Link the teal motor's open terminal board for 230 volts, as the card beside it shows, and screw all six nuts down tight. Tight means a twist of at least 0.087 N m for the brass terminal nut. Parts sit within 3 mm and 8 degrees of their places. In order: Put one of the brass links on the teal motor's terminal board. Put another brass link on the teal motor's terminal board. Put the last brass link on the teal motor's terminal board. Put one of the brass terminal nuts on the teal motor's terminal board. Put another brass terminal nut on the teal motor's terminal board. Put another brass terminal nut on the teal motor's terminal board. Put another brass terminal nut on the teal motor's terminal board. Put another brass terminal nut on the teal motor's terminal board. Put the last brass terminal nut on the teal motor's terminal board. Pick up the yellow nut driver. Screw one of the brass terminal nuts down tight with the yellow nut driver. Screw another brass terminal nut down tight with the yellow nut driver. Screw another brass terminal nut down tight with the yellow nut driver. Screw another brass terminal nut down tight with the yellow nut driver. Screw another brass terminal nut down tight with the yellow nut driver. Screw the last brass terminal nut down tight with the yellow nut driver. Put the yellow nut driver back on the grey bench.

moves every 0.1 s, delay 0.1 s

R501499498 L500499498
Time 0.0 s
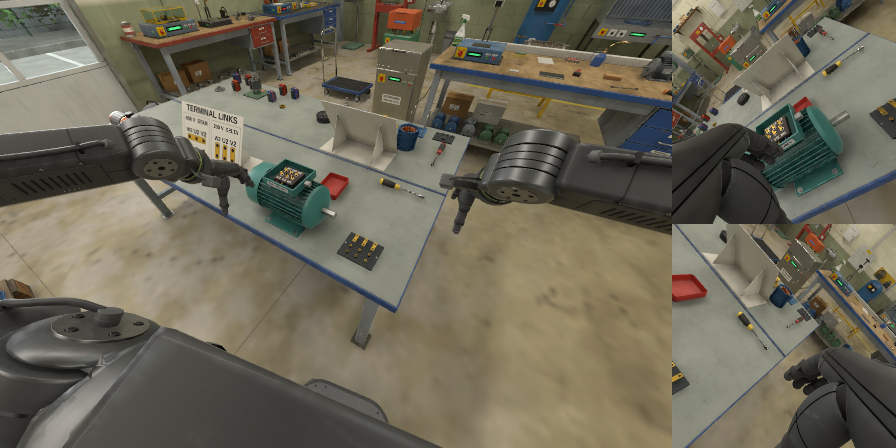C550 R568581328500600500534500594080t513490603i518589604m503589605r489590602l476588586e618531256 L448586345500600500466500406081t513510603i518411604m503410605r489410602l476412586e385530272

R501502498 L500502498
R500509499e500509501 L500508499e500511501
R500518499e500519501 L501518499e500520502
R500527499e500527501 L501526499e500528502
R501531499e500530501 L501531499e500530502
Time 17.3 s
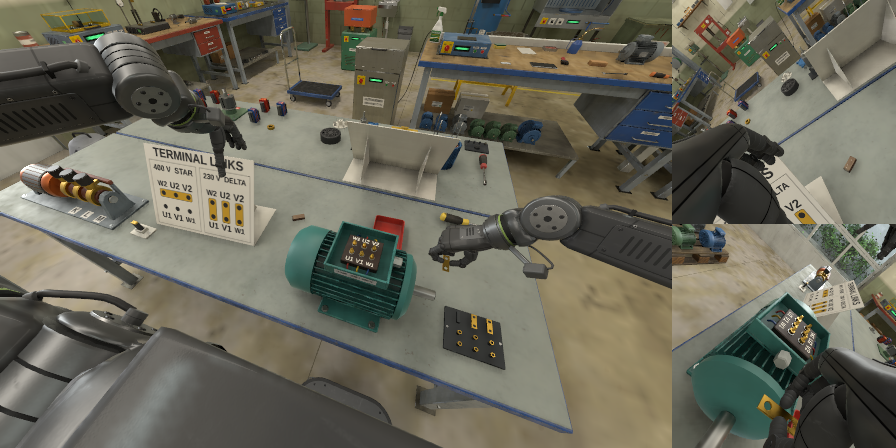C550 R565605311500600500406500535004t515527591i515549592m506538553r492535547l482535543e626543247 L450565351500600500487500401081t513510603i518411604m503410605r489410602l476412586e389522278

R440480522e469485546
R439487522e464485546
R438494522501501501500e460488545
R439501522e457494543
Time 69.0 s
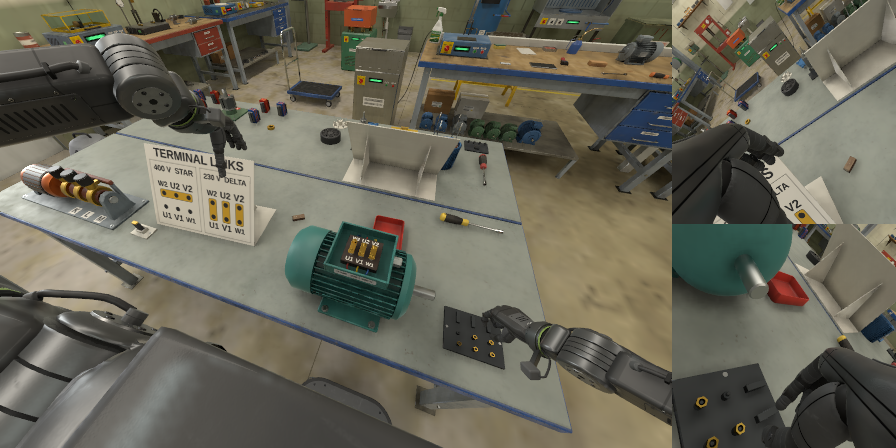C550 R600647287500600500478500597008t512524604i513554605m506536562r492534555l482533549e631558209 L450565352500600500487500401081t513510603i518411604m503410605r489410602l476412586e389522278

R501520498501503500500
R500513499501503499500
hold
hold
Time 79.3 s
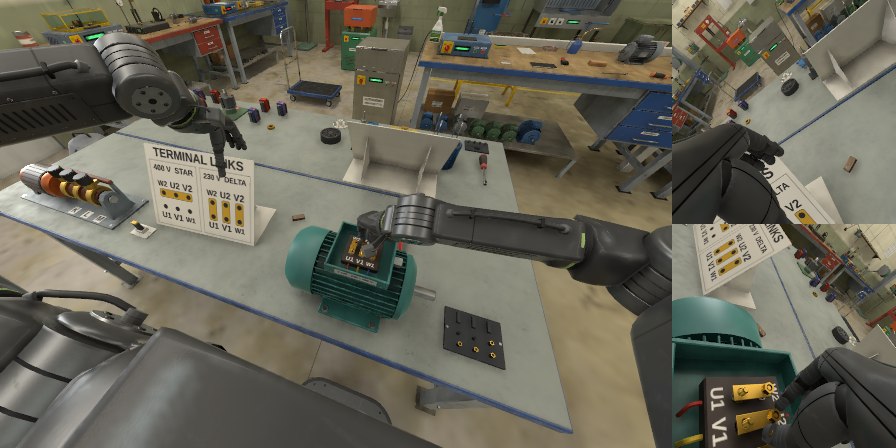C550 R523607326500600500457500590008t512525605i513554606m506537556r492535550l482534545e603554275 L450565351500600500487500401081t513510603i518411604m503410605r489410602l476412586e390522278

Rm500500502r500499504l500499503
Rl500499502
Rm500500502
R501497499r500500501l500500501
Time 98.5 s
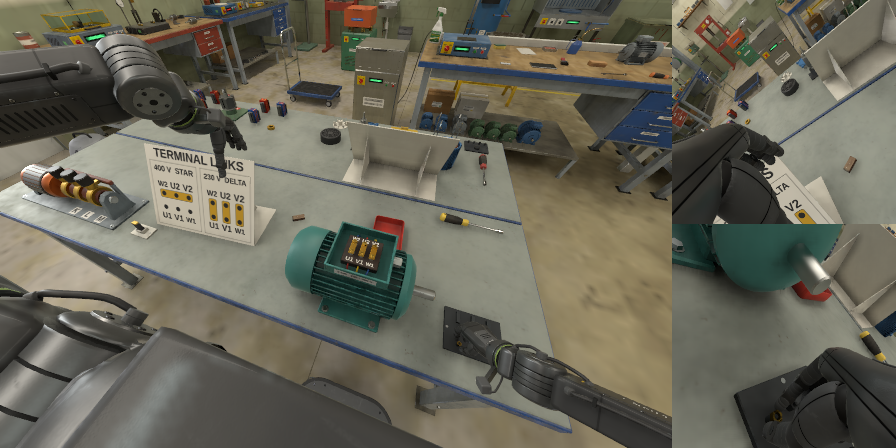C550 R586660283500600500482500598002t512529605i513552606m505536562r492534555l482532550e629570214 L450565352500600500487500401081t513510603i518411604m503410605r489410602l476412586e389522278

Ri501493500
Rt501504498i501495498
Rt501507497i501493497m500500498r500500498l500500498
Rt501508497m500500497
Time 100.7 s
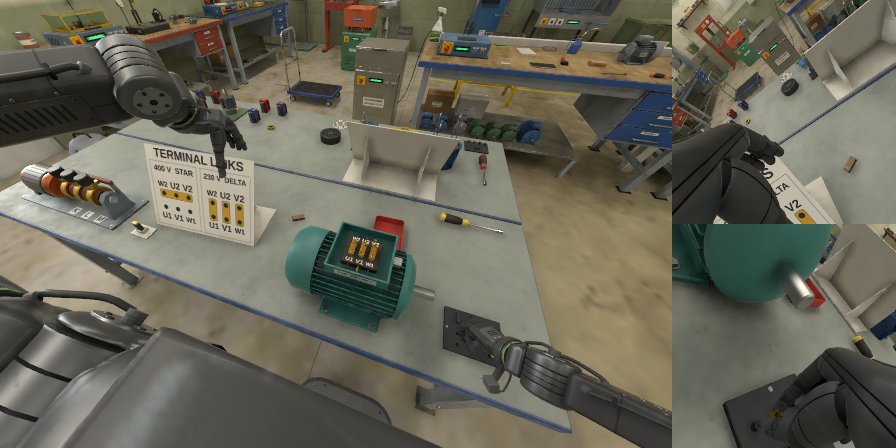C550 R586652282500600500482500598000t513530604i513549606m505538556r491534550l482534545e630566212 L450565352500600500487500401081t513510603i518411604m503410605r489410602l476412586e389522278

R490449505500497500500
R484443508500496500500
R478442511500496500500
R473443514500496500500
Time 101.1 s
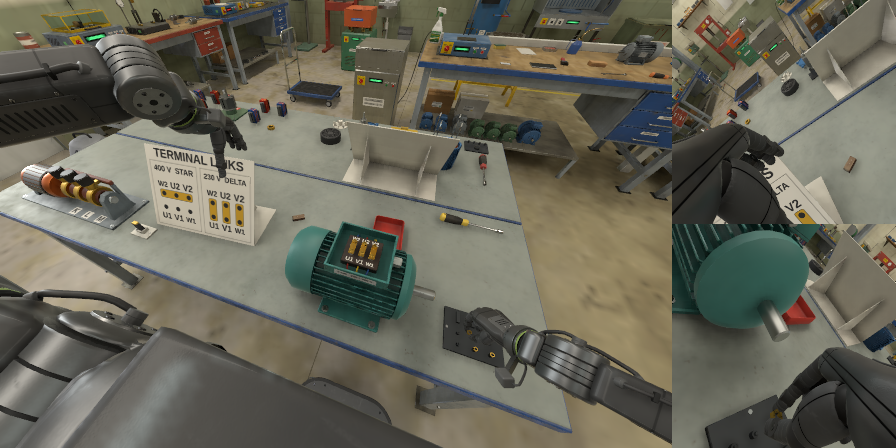C550 R583636285500600501478499598000t513530604i513549606m505538556r491534550l482534545e631560209 L450565352500600500487500401081t513510603i518411604m503410605r489410602l476412586e389522278

R467447517500496500500e502489529
R462450520500496500500e501492540
R458455522500496500500e498492551
R455459524500496500500
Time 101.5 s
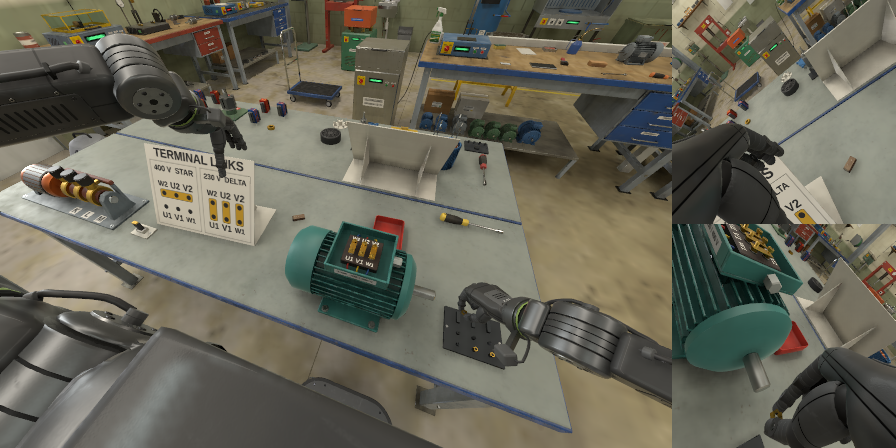C550 R574620289500600501474499597000t513530604i513549606m505538556r491534550l482534545e632556217 L450565352500600500487500401081t513510603i518411604m503410605r489410602l476412586e390522279

R452464526500496501500
R449468527500496501500
R447474528500496500500
R446478529500497500500
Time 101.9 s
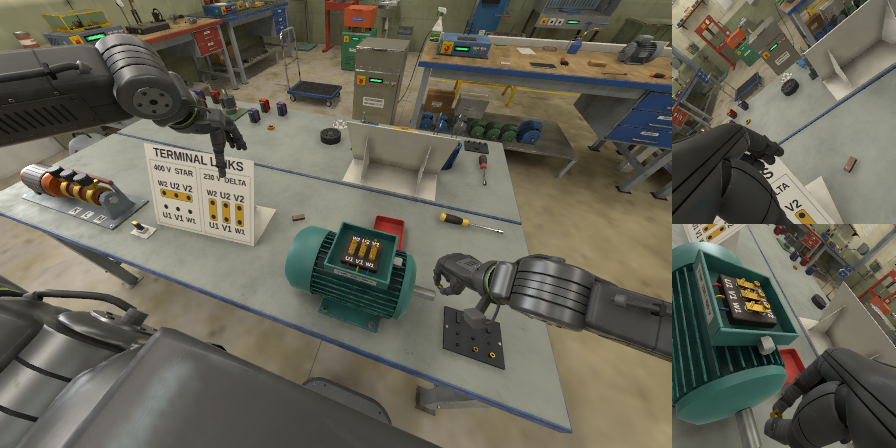C550 R557605299500600500469500595000t513530604i513549606m505538556r491534550l482534545e629554237 L450565352500600500487500401081t513510603i518411604m503410605r489410602l476412586e390522278

R445483530501497500500e463495566
R444488530501497501500e459494561
R443495530501496501500
R444502529501496501500
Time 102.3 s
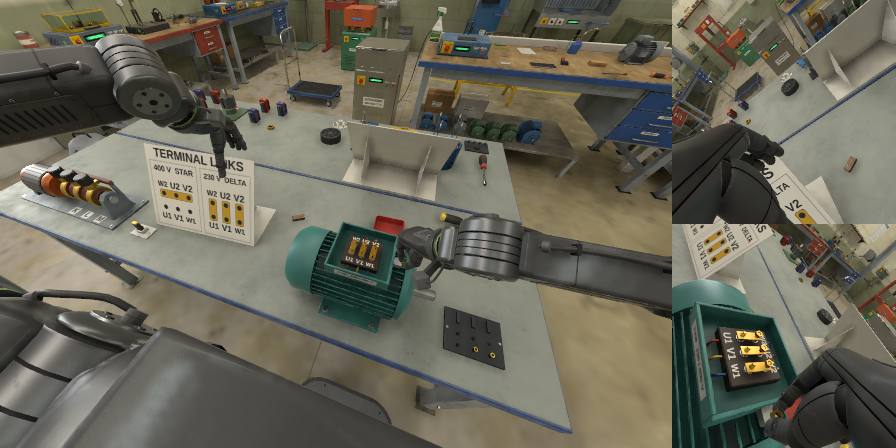C550 R538598310500600500466500594000t513530604i513549606m505538556r491534550l482534545e617552261 L450565351500600500487500401081t513510603i518411604m503410605r489410602l476412586e390522278

R450509526501496500500
R459514522501496500500
R471516515501496501500
R482515510501497501500
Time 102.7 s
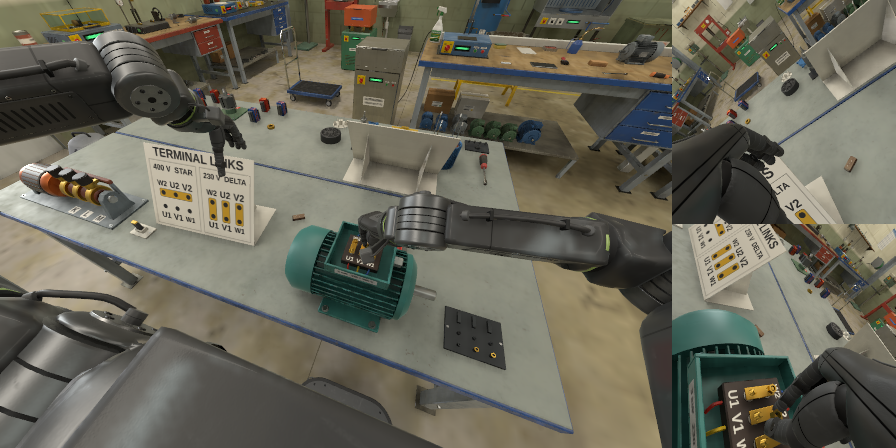C550 R521600319501600500461501592000t513530604i513549606m505538556r491534550l482534545e603553276 L450564351500600500487500401081t513510603i518411604m503410605r489410602l476412586e390521278

R490512505501497501500
R495509503
R497504501501498500500
hold
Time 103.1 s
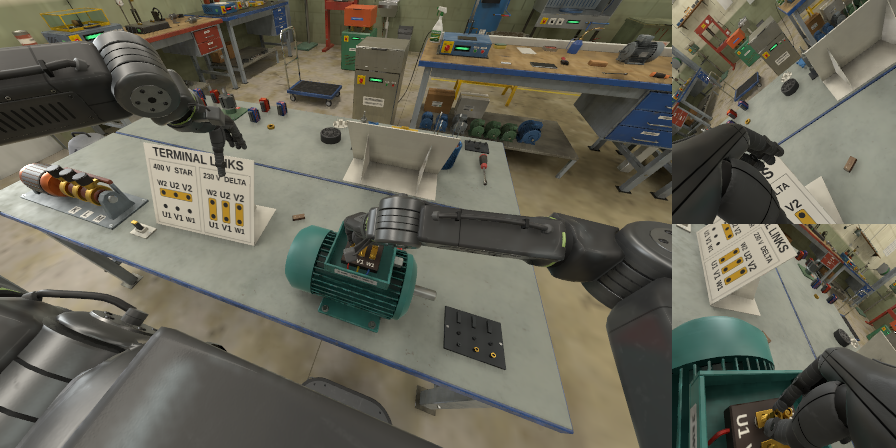C550 R515604323500600500458500591000t513530604i513549606m505538556r491534550l482534545e598556279 L450564351500600500487500401081t513510603i518411604m503410605r489410602l476412586e390521278

hold
hold
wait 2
R501500498
R502500498
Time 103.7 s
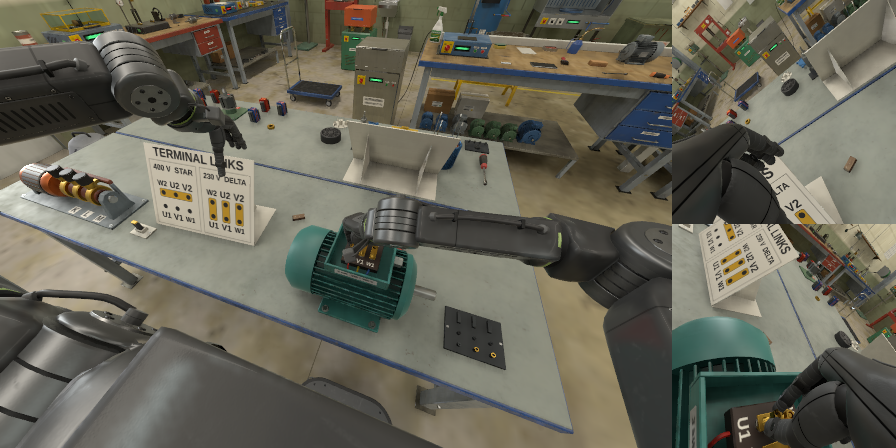C550 R515605323500600501457500590000t513530604i513549606m505538556r491534550l482534545e598557279 L450564351500600500487500401081t513510603i518411604m503410605r489410602l476412586e390521278

hold
hold
hold
R501501498
R500503498
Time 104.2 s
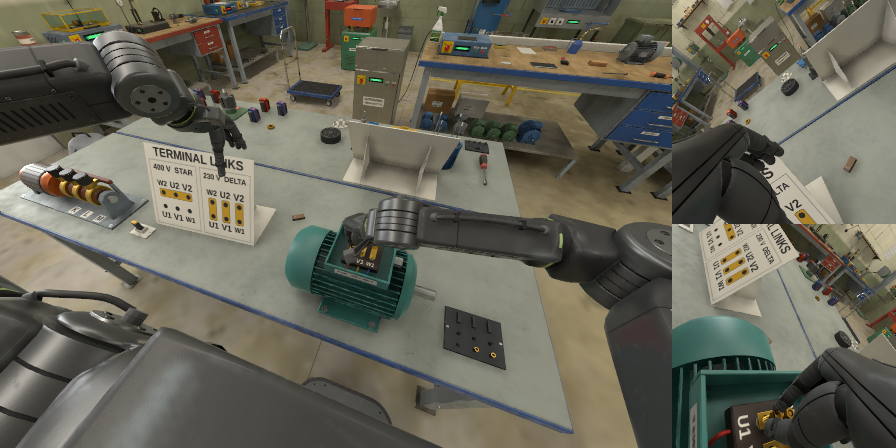C550 R515605323500600501457500590000t513530604i513549606m505538556r491534550l482534545e598557279 L450564351500600500487500401081t513510603i518411604m503410605r489410602l476412586e390521278

R500504498
R500504498
R501503499
R501503499
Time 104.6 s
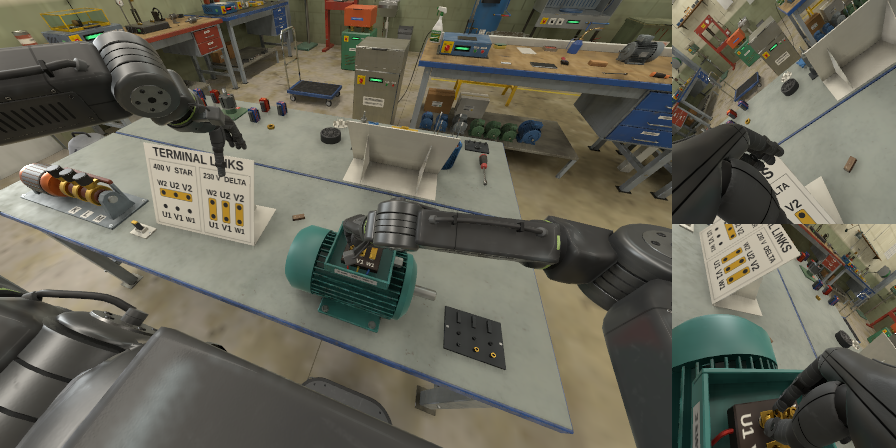C550 R515606323500600501457500590000t513530604i513549606m505538556r491534550l482534545e598558279 L450564351500600500487500401081t513510603i518411604m503410605r489410602l476412586e390521278

hold
hold
Rt500506498i501493497
hold
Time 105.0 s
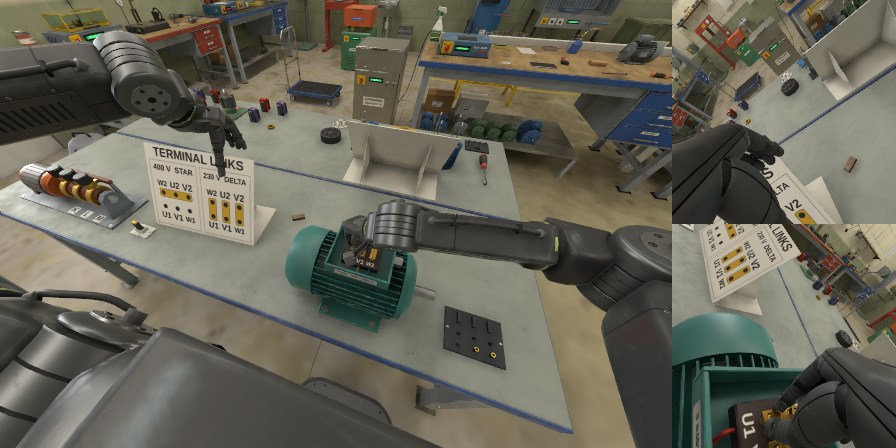C550 R515607323500600501457500590000t513530604i513549606m505538556r491534550l482534545e598558279 L450564351500600500487500401081t513510603i518411604m503410605r489410602l476412586e390521278

hold
Rt500504499i501495498
Rt500502500i500498500
Rt500499500i500501500
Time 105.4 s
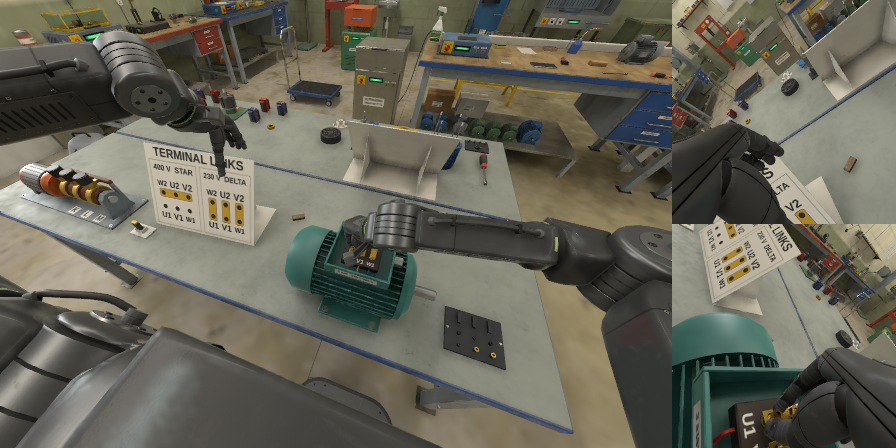C550 R515607323500600501457500590000t513530604i513549605m505538556r491534550l482534545e598558279 L450564351500600500487500401081t513510603i518411604m503410605r489410602l476412586e390521278

Rt500499500i500501500
Rt500498500i500502500
Rt500497500i499503500
Rt500496500i499505500
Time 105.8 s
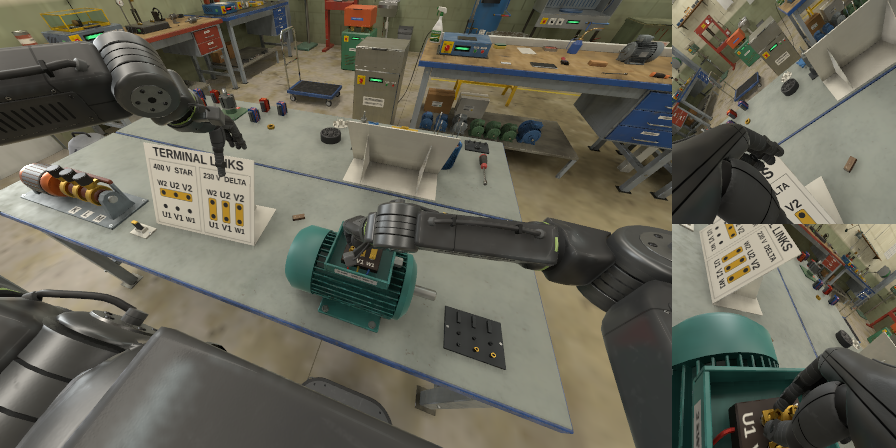C550 R515607323500600501457500590002t512529605i513550605m505538556r491534550l482534545e598558279 L450564351500600500487500401081t513510603i518411604m503410605r489410602l476412586e390521278

hold
Ri499504500
Ri500501500
hold
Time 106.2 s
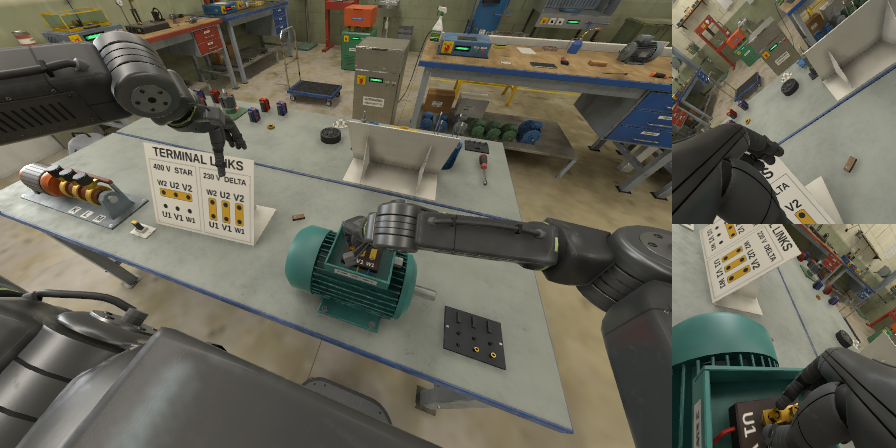C550 R515607323500600501457500590008t512525605i512555605m505538556r491534550l482534545e598558279 L450564351500600500487500401081t513510603i518411604m503410605r489410602l476412586e390521278

Ri500499500
hold
R500497498e499495501
R500494498
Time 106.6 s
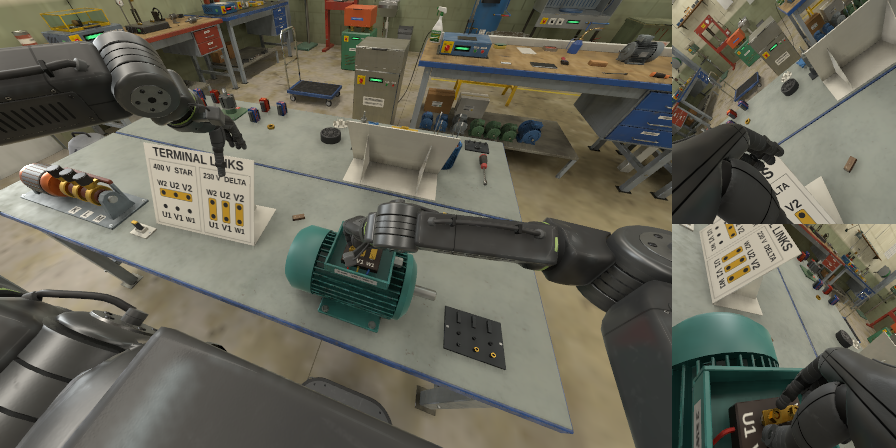C550 R515607323500600501457500590008t512525605i513555605m505537556r491534550l482534545e598558279 L450564351500600500487500401081t513510603i518411604m503410605r489410602l476412586e390521278

R501488498m500500502r500500502l500500501
R503483498m500499504r500499504l500500502
R512482493500501500500l500500502
R524484487500502500500m500500504r500500503
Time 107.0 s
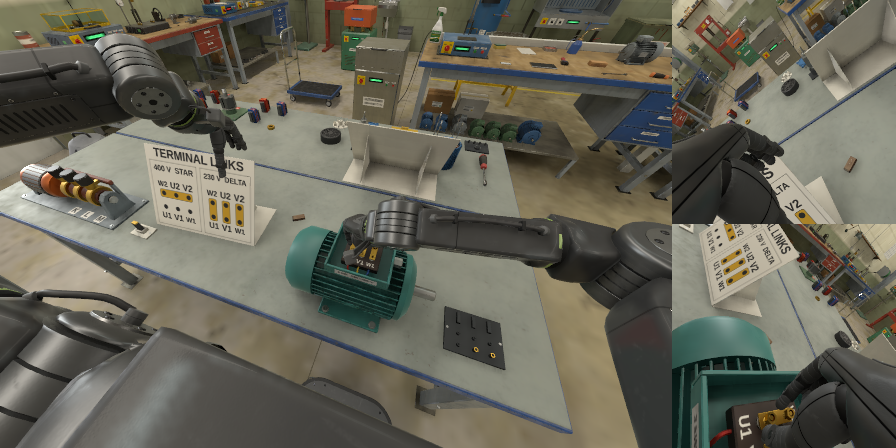C550 R515605322500600501457500590008t512525605i513555605m505537556r491534551l482534546e598556279 L450565351500600500487500401081t513510603i518411604m503410605r489410602l476412586e390522278

R539487479500502501500m500500503r500500502l500500501
R550489473500503501500l500500501e543491463
R557493469500503500500m500500502l500500501
R559497468499504500500
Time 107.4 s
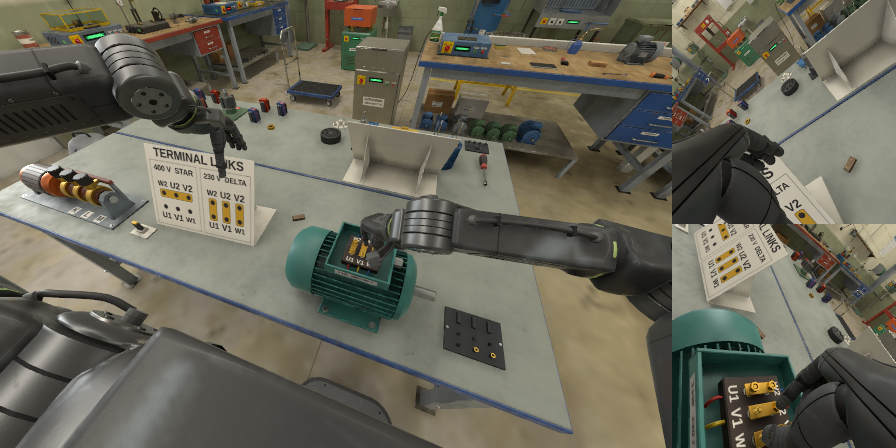C550 R526600317499600501459499591008t512525605i513555605m505536561r491534555l481534548e608554271 L450565351500600500487500401081t513510603i518411604m503410605r489410602l476412586e390522278

R560502468499504499500
R560506468499504499500
R559510468499503499500
R558514468499503500500
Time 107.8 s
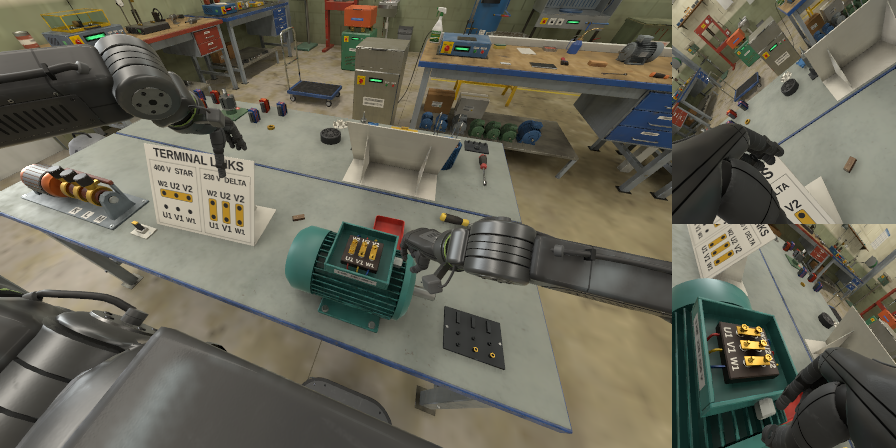C550 R546600307500600501463499593008t512525605i513555605m506537563r491534555l481534548e623553252 L450565351500600500487500401081t513510603i518411604m503410605r489410602l476412586e389522278

R557519469499504500500
R556522469500504500500
R554527470500504499500
R552530472500503499500
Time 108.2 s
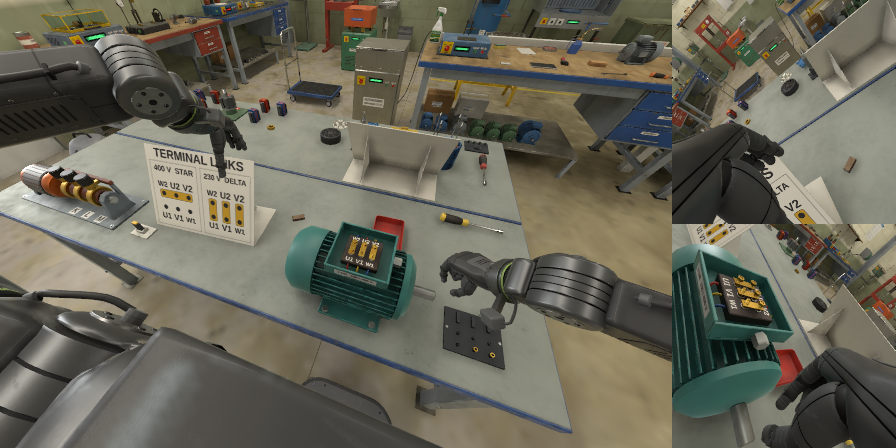C550 R565606296499600501467499595008t512525605i513555605m506537563r491534555l481534548e631554226 L450565352500600500487500401081t513510603i518411604m503410605r489410602l476412586e389522278

R550536473499504500500
R547540475499504500500
R543545477500504500500
R538549479500503499500
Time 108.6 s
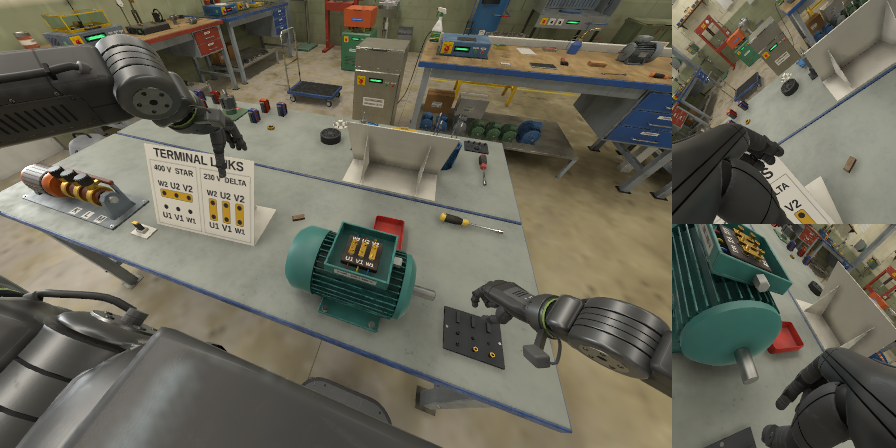C550 R581615289499600501471499596008t512525605i513555605m506537563r491534555l481534548e632554206 L450565352500600500487500401081t513510603i518411604m503410605r489410602l476412586e389522278

R532554482500503499500
R526557485500504499500
R519557489500504500500
R513554492500504500500
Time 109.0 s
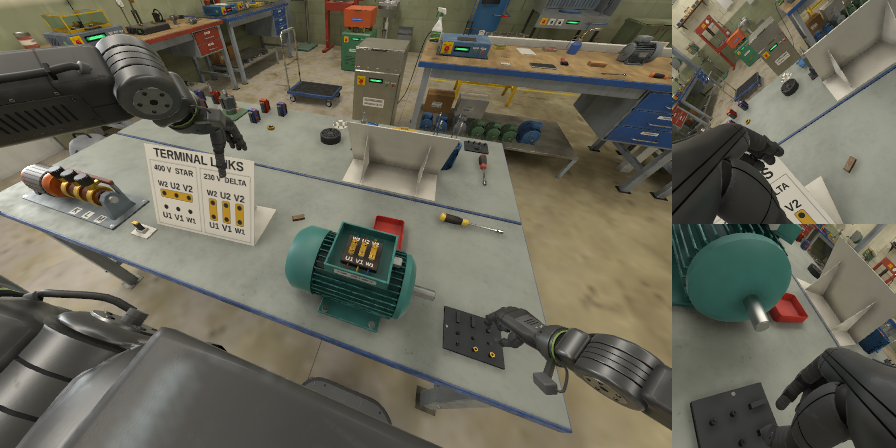C550 R594635282500600501475499597008t512525605i513555605m506537563r491534555l481534548e631555201 L450565352500600500487500401081t513510603i518411604m503410605r489410602l476412586e389522279

R507543495500503500500e501514517
R503532496500503500500
R501520498500503499500
R500513498500503499500
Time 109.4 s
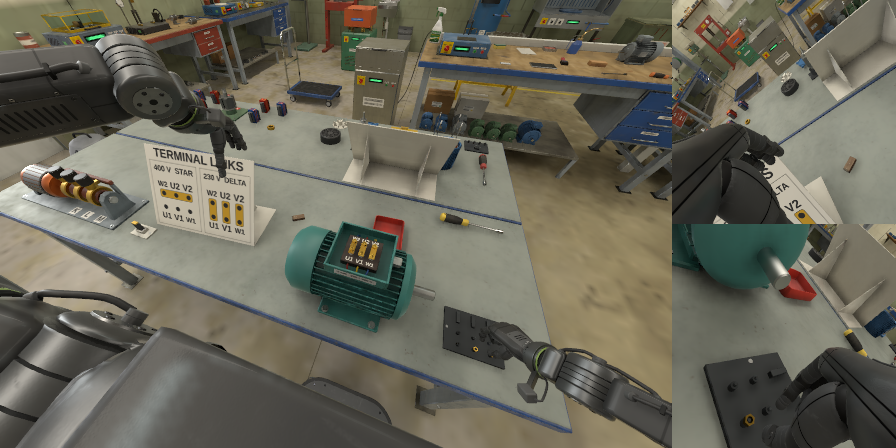C550 R598650279499600500479500598008t512525605i513555605m506537563r491534555l481534548e631560206 L450565352500600500487500401081t513510603i518411604m503410605r489410602l476412586e389522278

hold
R500503499
hold
hold
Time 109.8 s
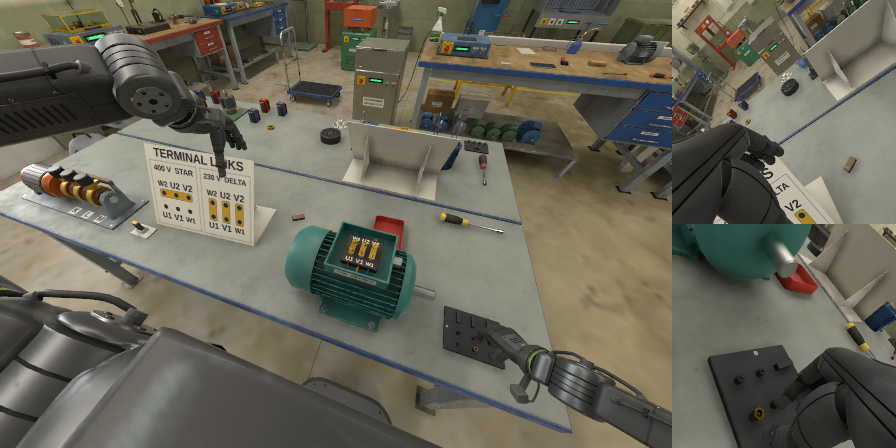C550 R598655279500600500482500598008t512525605i513555605m506537563r491534555l481534548e631562207 L450565352500600500487500401081t513510603i518411604m503410605r489410602l476412586e389522278

hold
hold
hold
R499499500
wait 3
R496502499
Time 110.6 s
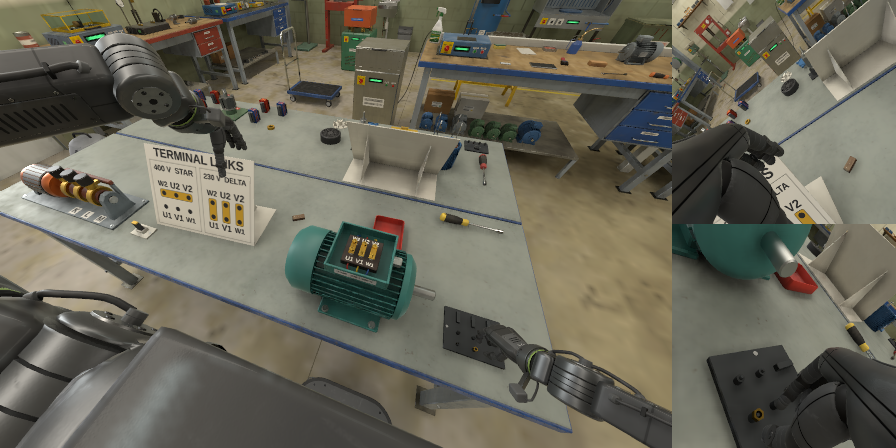C550 R598655279500600500482500598008t512525605i513555605m506537563r491534555l481534548e631562207 L450565352500600500487500401081t513510603i518411604m503410605r489410602l476412586e389522278

R493505499
R492508499
R494510499
R496510499
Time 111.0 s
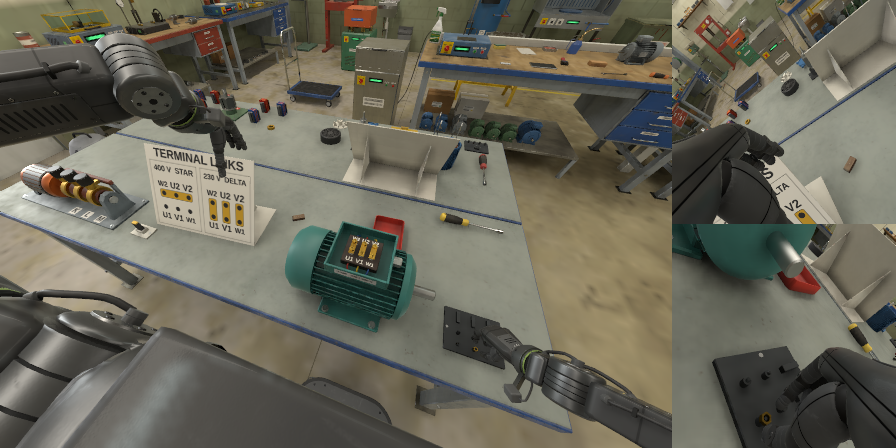C550 R596657279500600500482500598008t512525605i513555605m506537563r491534555l481534548e630564208 L450565352500600500487500401081t513510603i518411604m503410605r489410602l476412586e389522278

R498508499
hold
hold
hold
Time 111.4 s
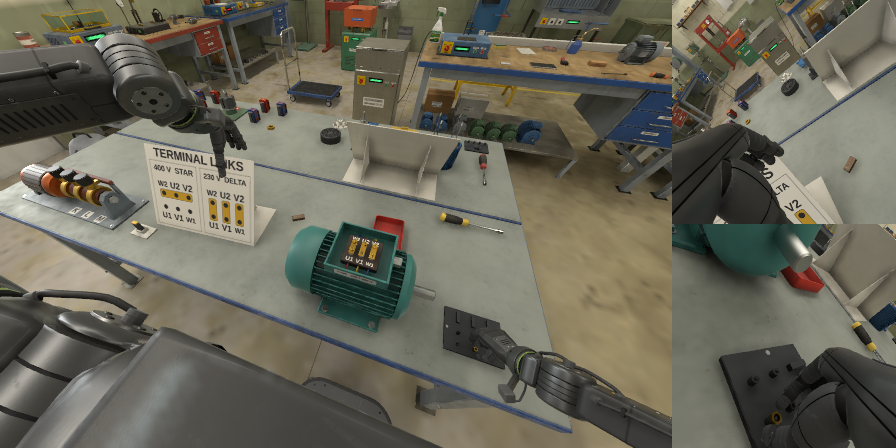C550 R595659279500600500482500598008t512525605i513555605m506537563r491534555l481534548e630566209 L450565352500600500487500401081t513510603i518411604m503410605r489410602l476412586e389522278

hold
Rt500505500i500495500l501499502
hold
Rt500505500i501494500
Rt500505500i501494500
Rt500502500i500496500
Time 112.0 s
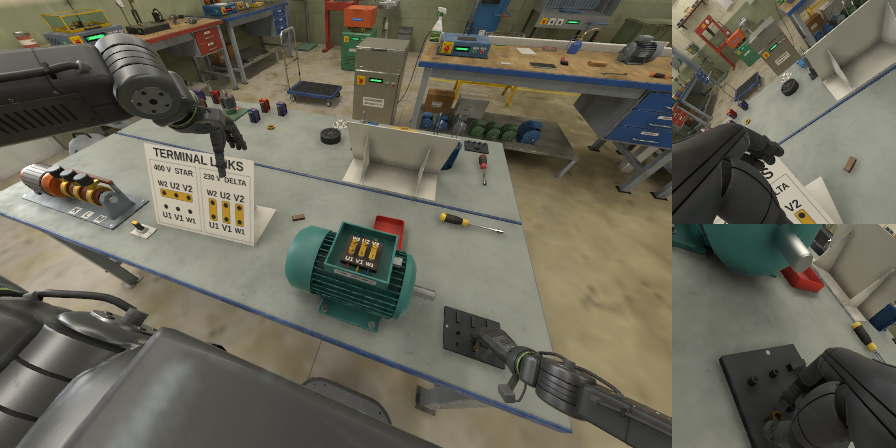C550 R595659279500600500482500598002t512529605i513550606m506537563r491533555l482533550e630566209 L450565352500600500487500401081t513510603i518411604m503410605r489410602l476412586e389522278

Rt501505498i501495498m500500499l500500499
Rt501507497i501494497m500500497r500500498l500500498
Rt501510497i501492497
Rt501509498m500500497r500500497l500500498
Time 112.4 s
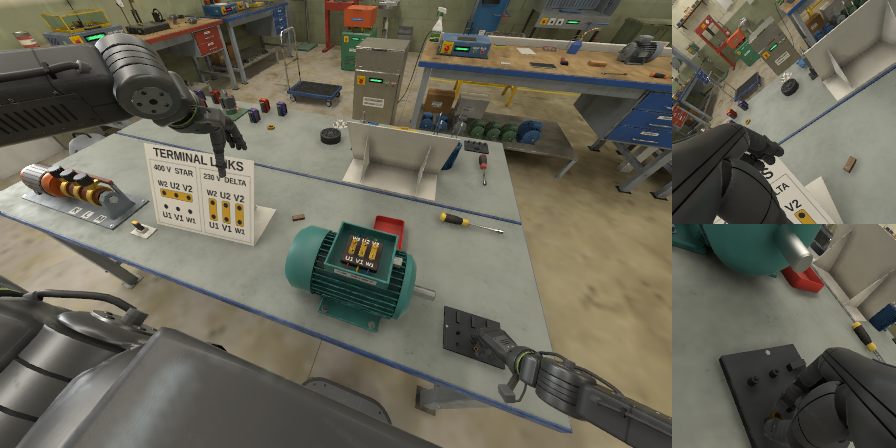C550 R595659279500600500482500598000t513530604i513549605m506537561r491533554l482533549e630566209 L450565352500600500487500401081t513510603i518411604m503410605r489410602l476412586e390522278

Rm500500497l500500498
Rr500500498
Rm500500497r500501498l501501498
hold
hold
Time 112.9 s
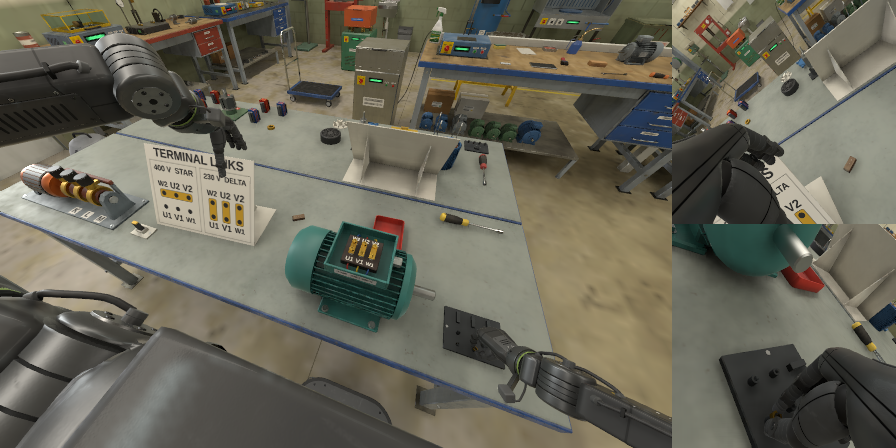C550 R595659279500600500482500598000t513531605i513549606m506537558r492533552l482533547e630566209 L450565352500600500487500401081t513510603i518411604m503410605r489410602l476412586e389522278

R500497499
R500494499
R500487499
R500483499r500501499l500500499
R500485499
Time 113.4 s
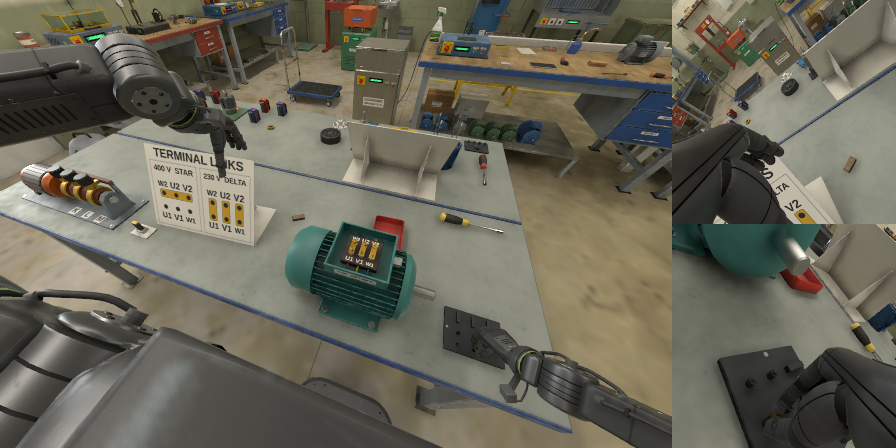C550 R595658279500600500482500598000t513531605i513549606m506537556r492534551l482534546e630565209 L450565352500600500487500401081t513510603i518411604m503410605r489410602l476412586e389522278

hold
hold
R500499499
hold
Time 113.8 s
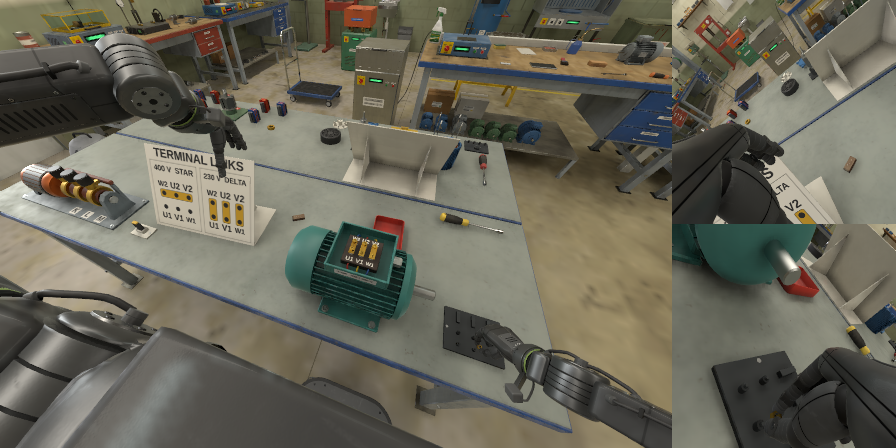C550 R595654279500600500482500598000t513531605i513549606m506537556r492535550l482534545e631563207 L450565352500600500487500401081t513510603i518411604m503410605r489410602l476412586e390522278

R500498499
R499492499
R499484499500499500500
R497470501500498500500
R494458503500497500500
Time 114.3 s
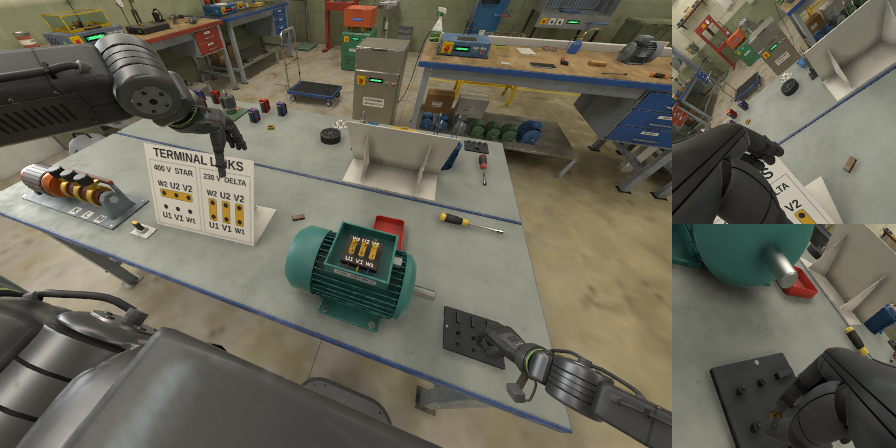C550 R595653279500600500482500598000t513531605i513549606m506537556r492535550l482534545e631561206 L450565352500600500487500401081t513510603i518411604m503410605r489410602l476412586e389522278

R489447505500496500500
R482442508500496500500
R475441512500496501500
R470442515500496501500
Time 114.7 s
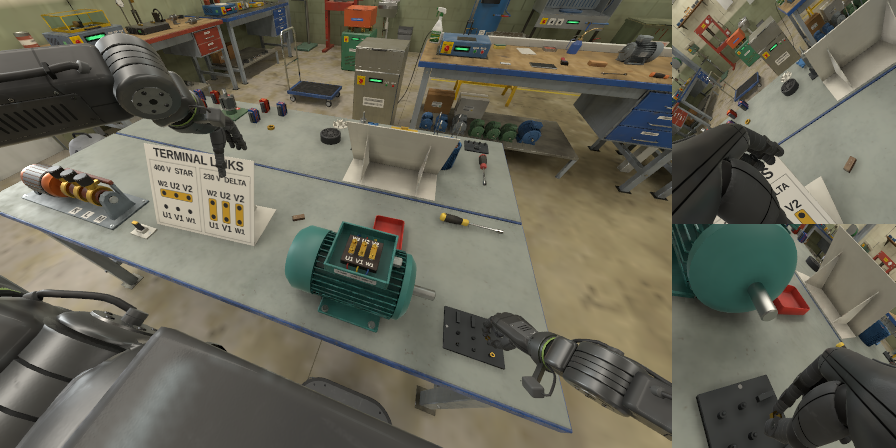C550 R593638281500600500478500598000t513531605i513549606m506537556r492535550l482534545e631556202 L450565352500600500487500401081t513510603i518411604m503410605r489410602l476412586e389522278

R464446518500496501500
R460450521500496500500
R456456523500496500500e503496548
R453460525500496500500e501496557
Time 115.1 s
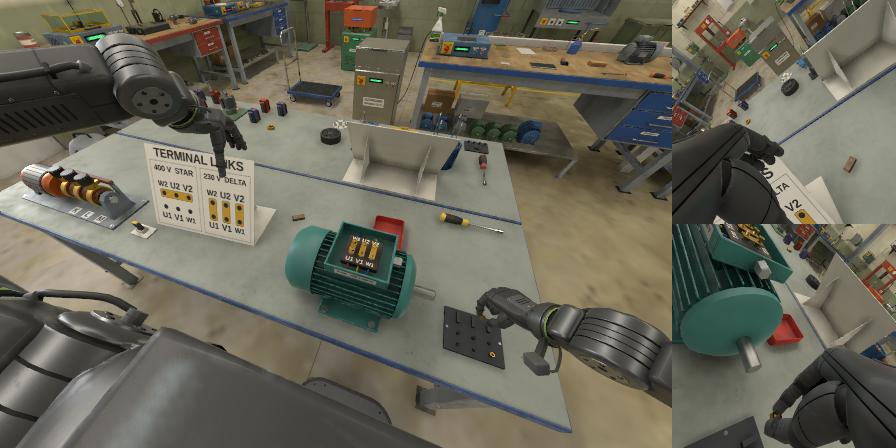C550 R581617287500600500473500596000t513531605i513549606m506537556r492535550l482534545e632554207 L450565352500600500487500401081t513510603i518411604m503410605r489410602l476412586e390522279

R449465527500496500500e496494568
R447469528500497500500e491496572
R445474529500497500500
R443478529501497500500
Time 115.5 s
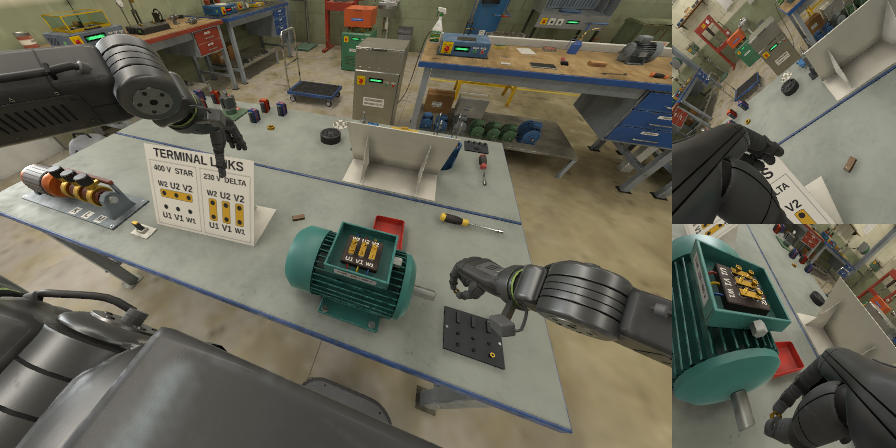C550 R567605295500600500470500595000t513531605i513549606m506537556r492535550l482534545e631553228 L450565352500600500487500401081t513510603i518411604m503410605r489410602l476412586e390522278

R442483530501496501500
R441489530501496501500
R441496531501496501500e459499564
R442502530501496500500e456503558
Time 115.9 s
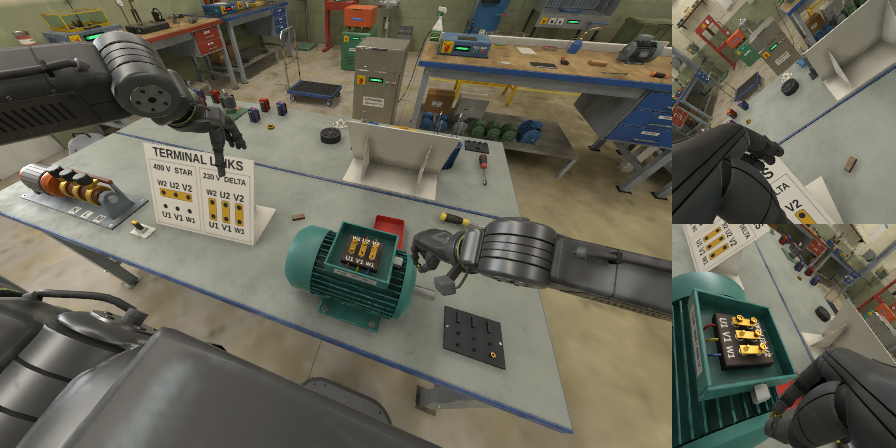C550 R547598306500600500466500594000t513531605i513549606m506537556r492535550l482534545e622551254 L450564351500600500487500401081t513510603i518411604m503410605r489410602l476412586e390521278

R448509527501496500500e457505548
R457514522501497500500
R469516516501497501500
R480515510501497501500
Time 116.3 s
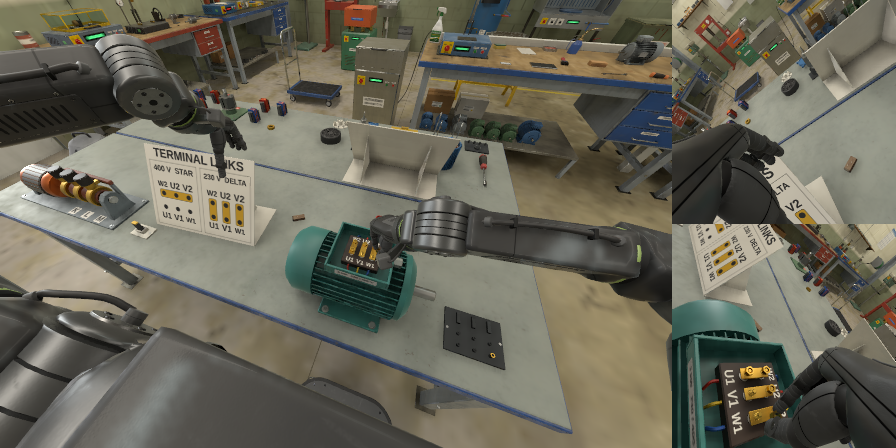C550 R526600317501600500461501592000t513531605i513549606m506537556r492535550l482534545e608553271 L450565351500600500487500401081t513510603i518411604m503410605r489410602l476412586e390522278

R489511505501497501500
R495509502501497501500
R498505501
hold
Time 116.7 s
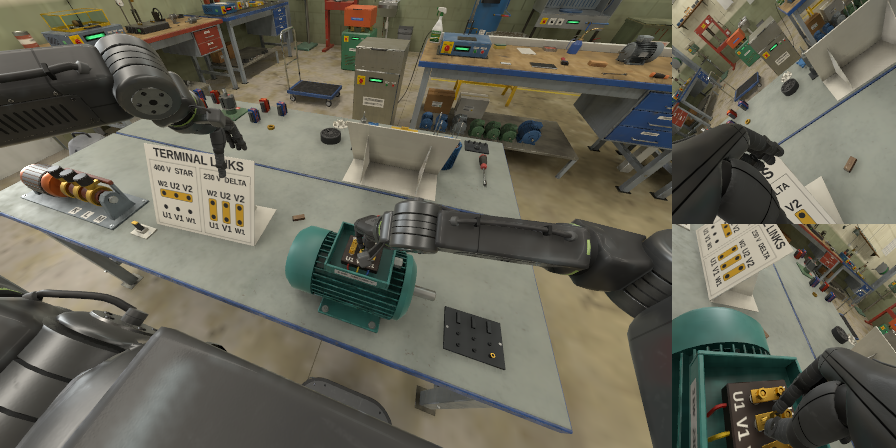C550 R521604320500600500458500591000t513531605i513549606m506537556r492535550l482534545e603556275 L450565351500600500487500401081t513510603i518411604m503410605r489410602l476412586e390522278

hold
hold
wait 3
R502499498
hold
